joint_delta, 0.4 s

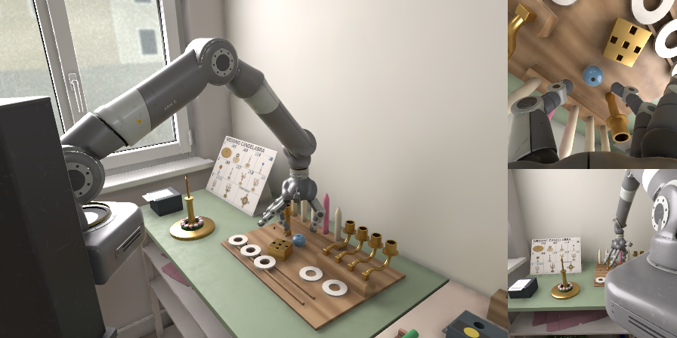R joints 45 55 4 82 -18 50 -138, 529 -427 847, -1 0 -100, 8 100 0, 66, tips 0 -46 176, 30 125 157, 0 44 178, -30 124 157. Torso joints 811. Base. Camera -496 -482 1405, 93 18 -33, 18 -98 -5

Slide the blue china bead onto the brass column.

R498513499499503485510499t500500500i500500500m500500500r500500500 B500500500
